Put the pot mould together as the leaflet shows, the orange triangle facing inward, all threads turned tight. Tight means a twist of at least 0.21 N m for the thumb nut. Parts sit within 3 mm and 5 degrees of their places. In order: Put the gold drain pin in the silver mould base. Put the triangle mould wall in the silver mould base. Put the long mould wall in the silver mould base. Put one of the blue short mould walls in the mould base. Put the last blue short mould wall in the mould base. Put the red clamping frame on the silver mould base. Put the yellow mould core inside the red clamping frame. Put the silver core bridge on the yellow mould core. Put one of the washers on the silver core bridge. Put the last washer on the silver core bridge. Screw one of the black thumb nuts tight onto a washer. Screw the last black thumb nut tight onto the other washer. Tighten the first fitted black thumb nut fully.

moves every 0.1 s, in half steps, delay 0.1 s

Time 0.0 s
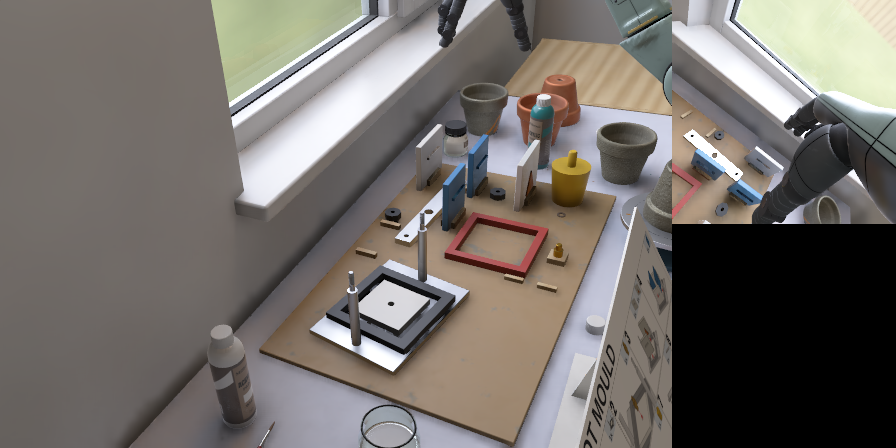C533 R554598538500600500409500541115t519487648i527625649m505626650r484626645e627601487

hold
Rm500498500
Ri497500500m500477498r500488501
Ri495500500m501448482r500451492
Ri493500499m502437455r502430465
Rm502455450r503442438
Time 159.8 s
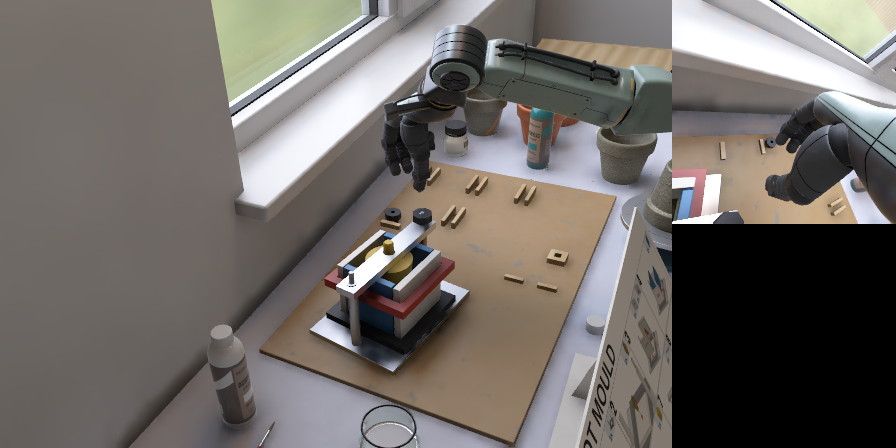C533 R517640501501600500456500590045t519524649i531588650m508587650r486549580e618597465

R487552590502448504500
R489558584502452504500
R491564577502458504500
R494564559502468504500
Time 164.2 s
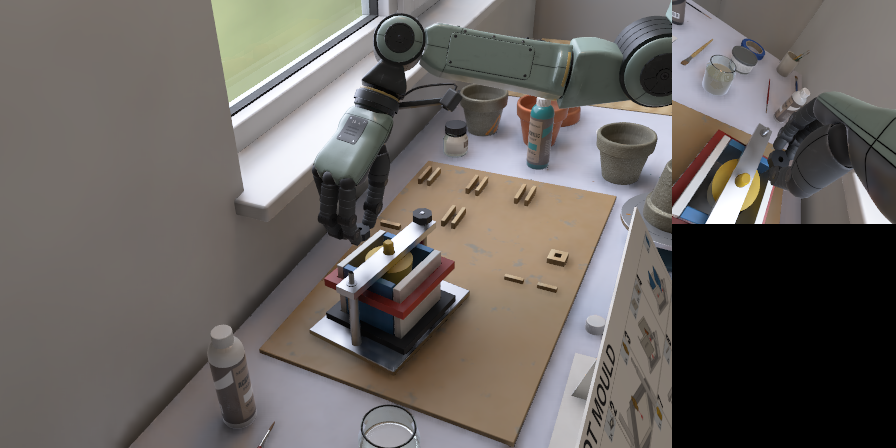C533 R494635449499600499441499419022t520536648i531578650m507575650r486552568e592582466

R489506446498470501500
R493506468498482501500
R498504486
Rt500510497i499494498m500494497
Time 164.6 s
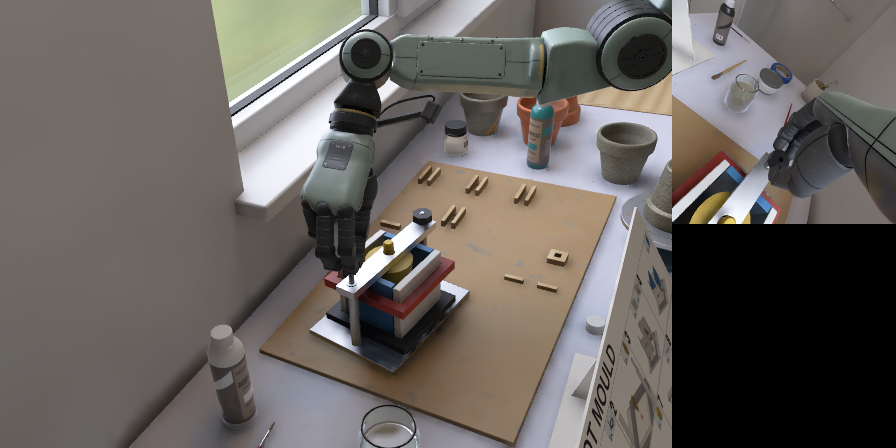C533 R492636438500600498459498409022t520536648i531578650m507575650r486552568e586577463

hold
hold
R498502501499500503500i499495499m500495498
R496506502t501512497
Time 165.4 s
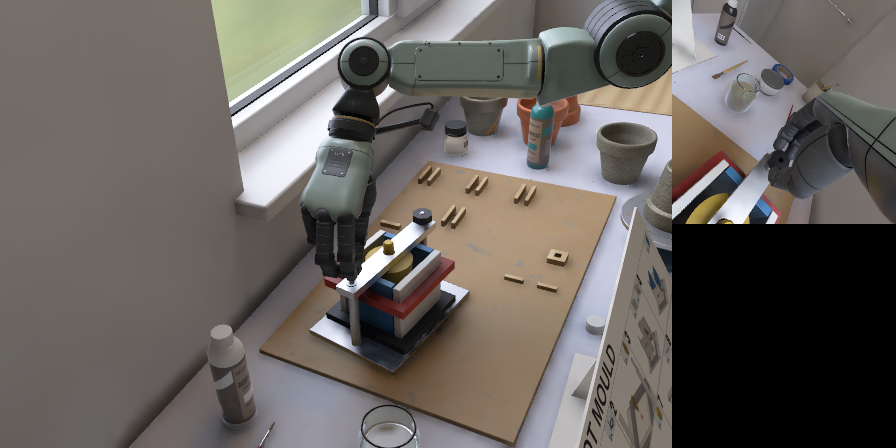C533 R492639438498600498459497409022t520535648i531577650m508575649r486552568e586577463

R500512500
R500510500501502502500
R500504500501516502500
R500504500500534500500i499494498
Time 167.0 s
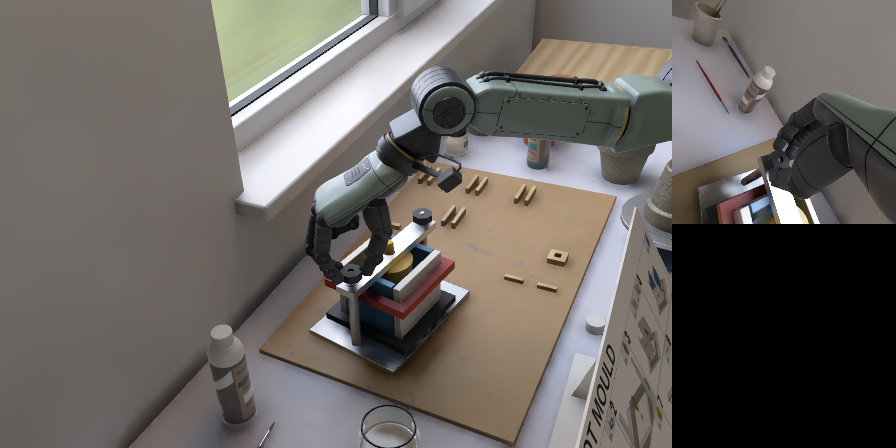C533 R492642438496600500401496490022t519535648i531577650m508575649r486552568e609593454

R498500501t501506499i499497499m500497499
R491504499500500496500t500499500i500501500m500501500
R485508495500500494500
R482506483500496496500i500502500
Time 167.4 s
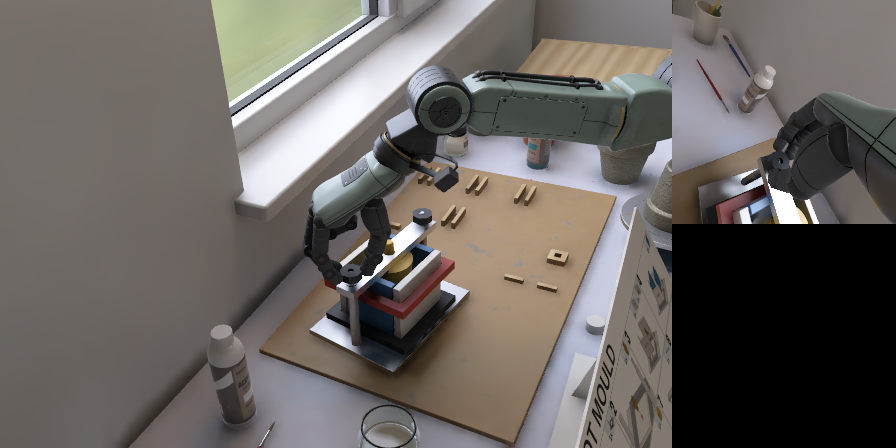C533 R491642438499600500401499490027t519530649i531577649m508575649r486552568e606591454

R481504469499492498500t500503499i500502500m500502500
R471502467498490501500t502504499i500503500m500503500
R462502477500490500500i500503500m500504500
R457500496501490502500t501510498
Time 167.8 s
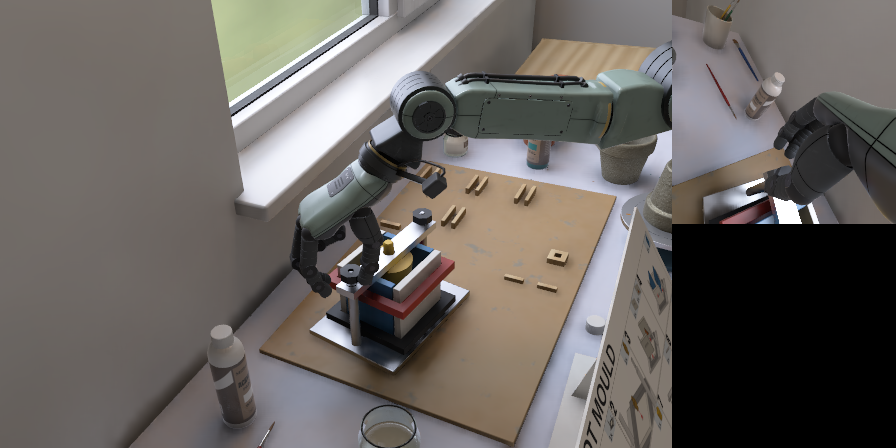C533 R487642432501600500401501484037t520522649i531580649m508578649r486552568e602589452

R461500516499488503500t498511498
R474500532498488501500t496508498
R491500541500490500500t493503499
R512500539501490502500t493498500
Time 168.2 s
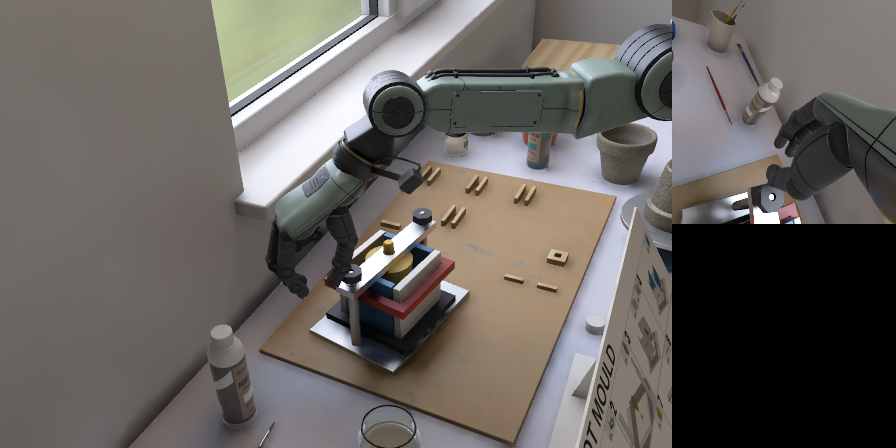C533 R480642437501600500403501476024t522537646i531581649m508580649r486552568e594583454

R527502530500488500500t494495501
R537502515500488500500t497494501
R540504498500490500500t499493502
R534502482500490500500t501494502
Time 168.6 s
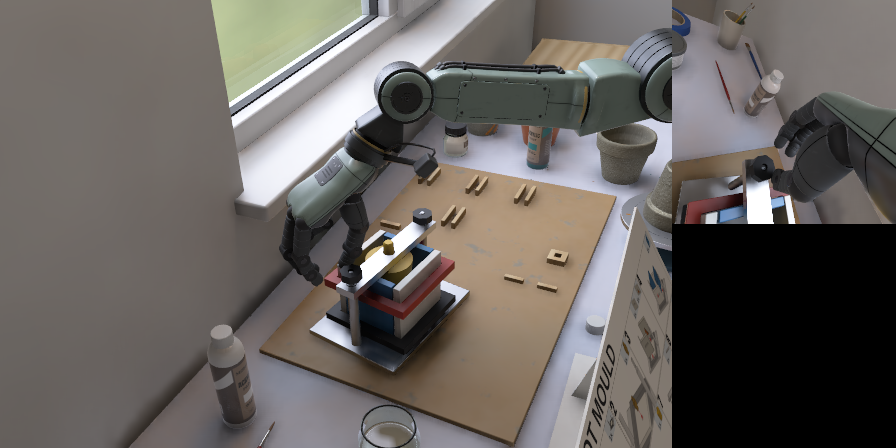C533 R487643440500600500405500468029t514533647i531581649m508580649r486552568e600588457

R526500468499490498500t503495502
R509502459499490498500t505497501
R493502457500490500500t507500500
R477500464500490500500t507504500
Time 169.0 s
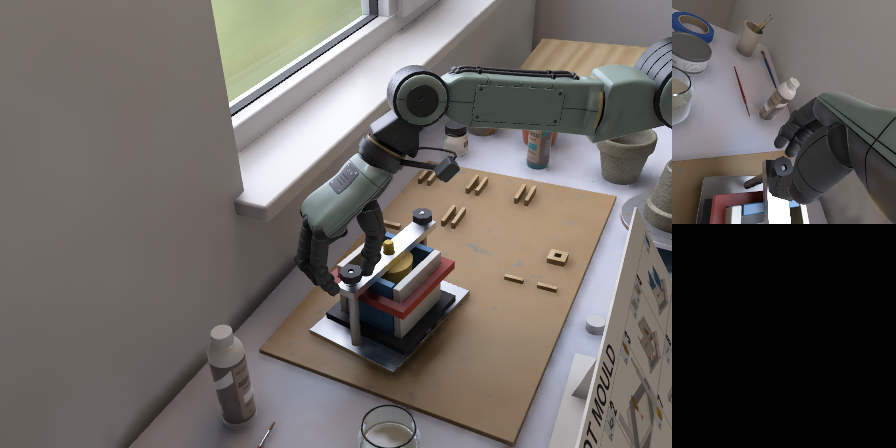C533 R490643433500600501408500460040t516521649i531581649m508580649r486552568e601589455

R465500478498490501500t506508499
R459498495498490501500t502510498
R460498514500490500500t498511498
R472498531501490502500t494509498
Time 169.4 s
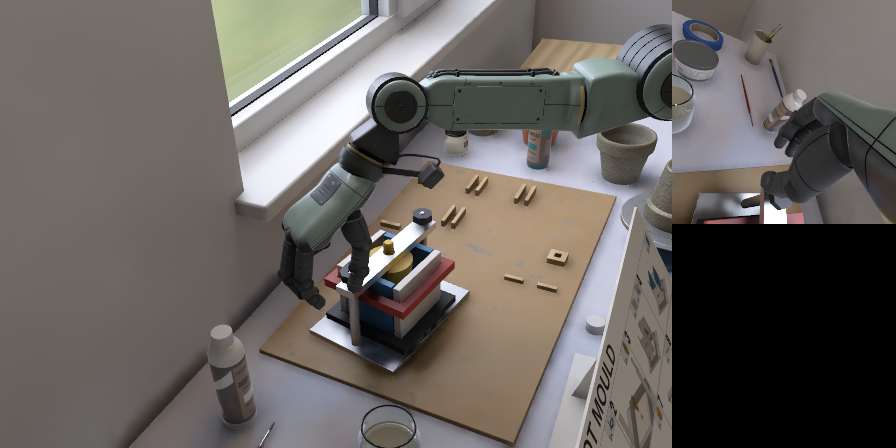C533 R483643430501600500412501453030t528531648i531581649m508580649r486552568e593583454

R487500542499490503500t492504500
R509502542498488501500t491498501
R525502535500488500500t492493501
R535504518500490500500t495490502
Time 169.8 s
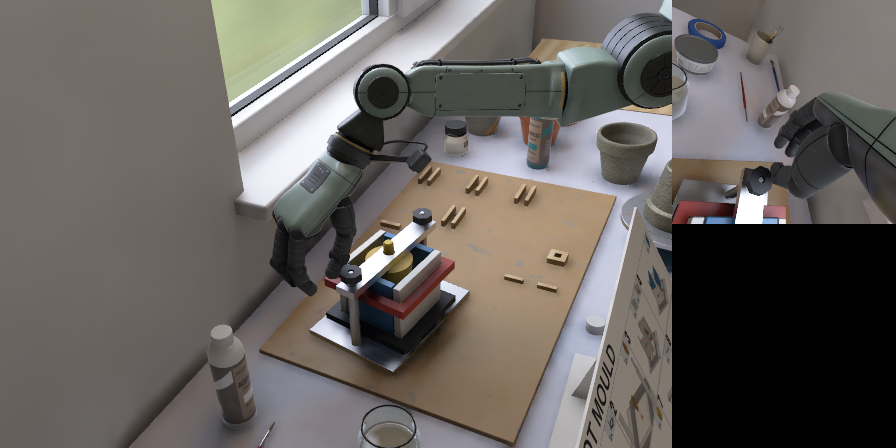C533 R482642438500600500415500447021t519540646i531581649m508580649r486552568e591581458

R541504500500490500500t499489502
R538502482500490500500t502491502
R526500470500490500500t504494501
R510500461499490498500t505497501
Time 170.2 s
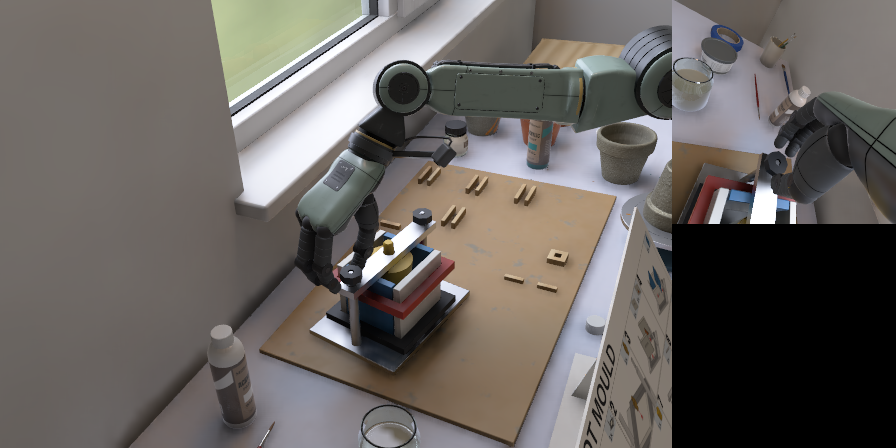C533 R491643436499600500420499440036t514525648i531581649m508580649r486552568e598587458

R494500459499490498500t506501500
R479500465500490500500t506505500
R466500475500490500500t504509499
R459498495500490500500t500511499
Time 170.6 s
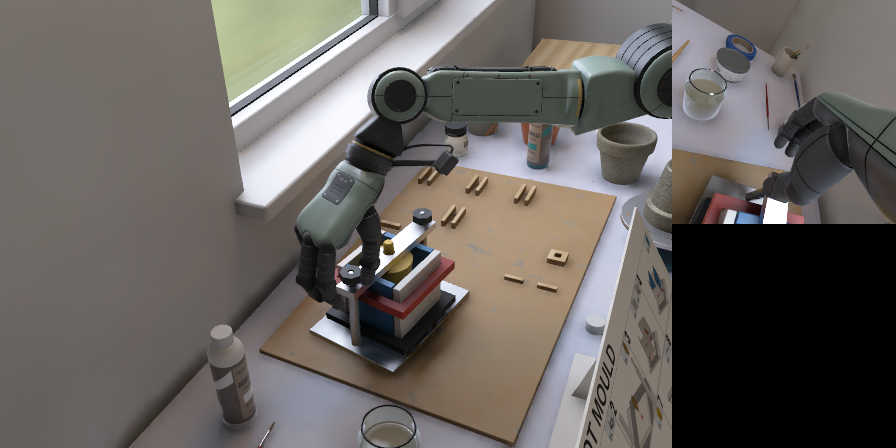C533 R489643429500600500424500435041t522521649i531581649m508580649r486552568e595585456

R458498513500490500500t497511498
R467498531501490502500t493508498
R483500544501490502500t490501499
R507502543498490501500t490496501
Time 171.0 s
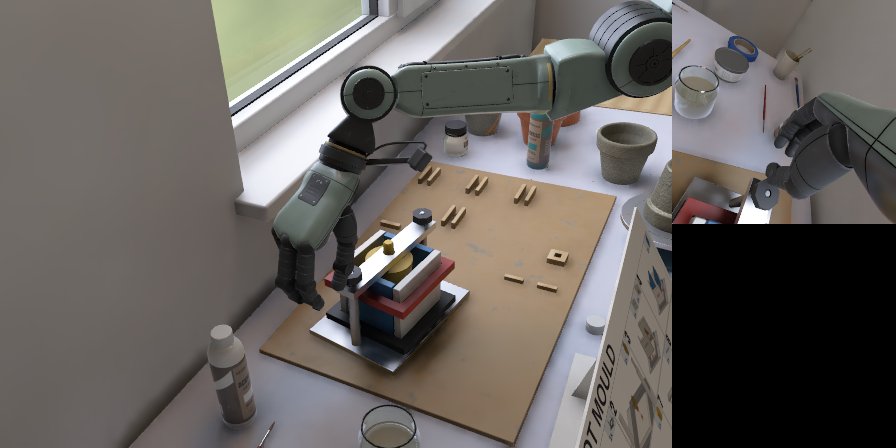C533 R482643431500600500429501430023t524539646i531581649m508580649r486552568e586577457

R524502538498488501500t493491502
R537502521500488500500t497489502
R540502503500490500500t500490502
R537502485500490500500t503492502
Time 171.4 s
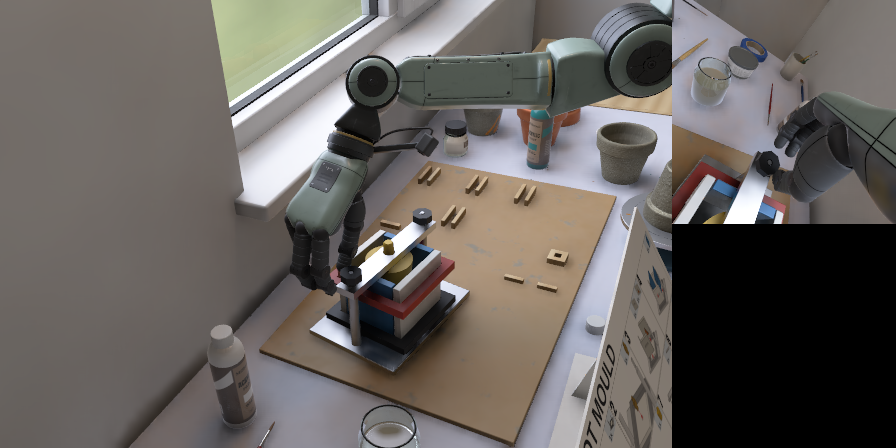C533 R488643438499600500436499423031t513530647i531581649m508580649r486552568e590581461

R529502471500490500500t505496501
R513500462501490497500t506500501
R495498461499490498500t505503500
R479498465500490500500t504506500
